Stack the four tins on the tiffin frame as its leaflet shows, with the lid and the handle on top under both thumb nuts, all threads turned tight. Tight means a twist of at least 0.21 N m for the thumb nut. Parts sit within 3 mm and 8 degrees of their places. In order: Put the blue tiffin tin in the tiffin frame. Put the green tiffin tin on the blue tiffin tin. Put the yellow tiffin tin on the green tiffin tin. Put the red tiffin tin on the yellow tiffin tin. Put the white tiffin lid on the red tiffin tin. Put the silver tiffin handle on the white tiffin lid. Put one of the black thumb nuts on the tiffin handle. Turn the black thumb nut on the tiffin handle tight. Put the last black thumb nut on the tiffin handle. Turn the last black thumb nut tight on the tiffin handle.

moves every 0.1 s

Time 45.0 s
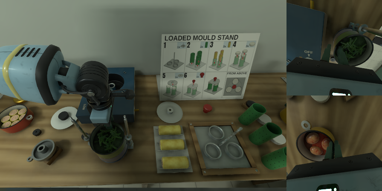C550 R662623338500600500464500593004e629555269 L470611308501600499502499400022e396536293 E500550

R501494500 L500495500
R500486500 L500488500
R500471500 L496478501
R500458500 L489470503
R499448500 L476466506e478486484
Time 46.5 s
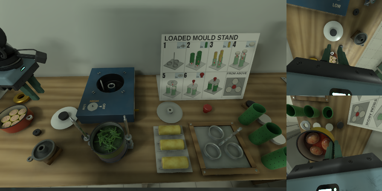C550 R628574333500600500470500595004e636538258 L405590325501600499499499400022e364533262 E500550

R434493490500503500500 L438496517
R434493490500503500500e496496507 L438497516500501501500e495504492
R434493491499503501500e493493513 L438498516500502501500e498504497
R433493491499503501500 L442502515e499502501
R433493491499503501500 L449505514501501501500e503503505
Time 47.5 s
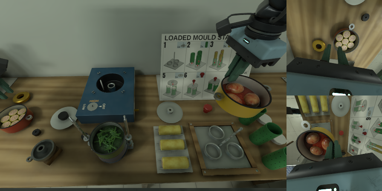C550 R561567322500600501482500598004e622530277 L364603336500600499496499400022e363536260 E500550

R434493490499503501500 L500520500e502500504
R434492490499503500500 L500511500
R434493490499503500500
R434493491499503500500
R435492491500503501500 L500499500
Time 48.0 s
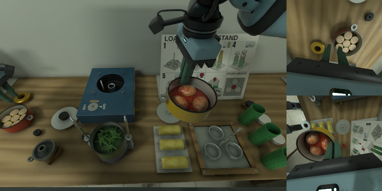C550 R522564317501600500488500599004e598524293 L364610337500600500496500400022e364538262 E500550

R435492490500503501500
R435492490500503501500
R435493491500503500500e440488509
R435495491500503500500e439489504
R437497491500503500500e441493500
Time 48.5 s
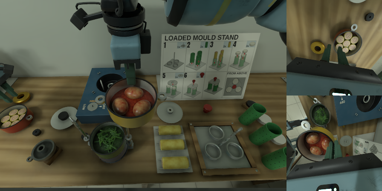C550 R487560311501600500495500600004e566518299 L364609337500600500496500400022e364537261 E500550

R441498491500503501500e444494496
R454498493500502501500e457496494
R470499495
R485499498
hold
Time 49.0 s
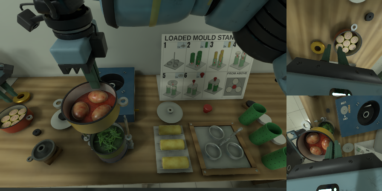C550 R469560308500600500497500600004e545516297 L364609337500600500496500400022e364537261 E500550

R500499501499501500500
hold
hold
R500503500 L500505499
R500507500499500500500 L500511499
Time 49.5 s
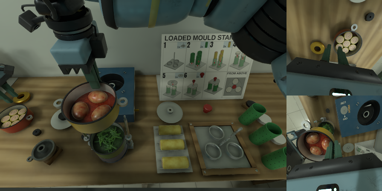C550 R469561308500600500498500600004e545516297 L364610336500600500496500400022e364538261 E500550

R499514500 L500518500500501500500e502502503
R498519500498500500500 L499523501e504500506
R498524500 L499524500e504501507
R499526500 L499521500e504501506
R500524499 L500515500e503502505
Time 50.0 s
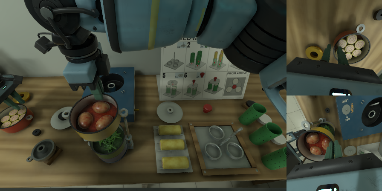C550 R468573308500600499498502600004e545522299 L363622336500600500496500400022e366538264 E500550

R500521499 L500508500e502500503
R500524499 L500504499e501499501
R500528499
R501535500
R501539500
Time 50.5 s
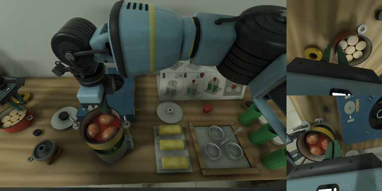C550 R468590308500600499498501600004e545530301 L364624337500600500496500400022e366539266 E500550

R500534500
R500524499
R500514499
R500507500
R500502500
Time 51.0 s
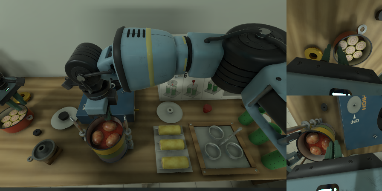C550 R468600308500600499498501600004e545537302 L363624337500600500496500400022e366539266 E500550

hold
hold
R500501500500500500518 L500500500500500501478
hold
hold
hold
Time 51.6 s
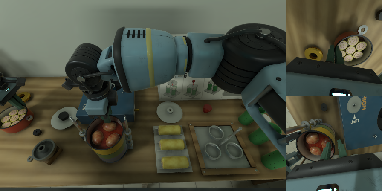C550 R468600308500600499498501600022e545537302 L364624337499600500496500400004e366539266 E500550

hold
hold
R500495500 L499494500
R501489500 L499486500
R506479499 L500471500
R513472499 L501457500
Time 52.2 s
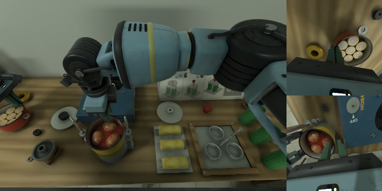C550 R469595308500600499498501600022e547535302 L363618336499600500496500400004e366536264 E500550

R525468500 L502447500e496486490
R538467500 L502444500e497487490
R549472499 L501444499499500499500e500483494
R557479499 L504444499e502480495
R562486499 L514451496e501484494
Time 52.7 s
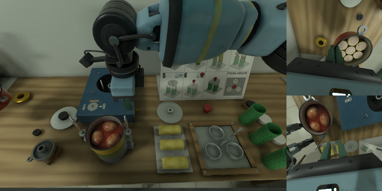C550 R491580308500600499498501600022e568526301 L364588336500600500495500400004e364527259 E500550

R563490499 L527460494500499500500e501485495
R564493499 L542472489e500488494
R564492499 L555480486499499500500e501490496
R564491498 L561484484
R565493498 L563485484499499500500
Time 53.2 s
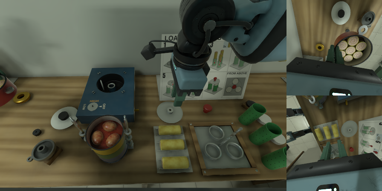C550 R525574308500600499498501600022e601526292 L388573330500600500497500400004e365520256 E500550

R565493499e552504465 L563485484500499500500
R563493499e549504462 L564485484500499500500
R560493499500500499500e543507462 L564485484
R555493499e535507464 L563485484499499500500
R542496499e524504472 L563486484
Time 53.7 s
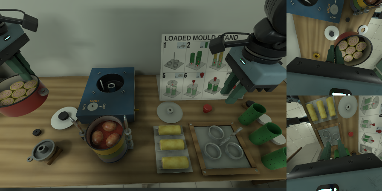C550 R558570307500600500498500600022e626529272 L421565321499600500499500400004e372511262 E500550

R527497500e515504482 L564487484500499499500
R513498500 L564489484500499499500
L564492484e536480522
L562495485499499500500e538483522
L558498486e538486521
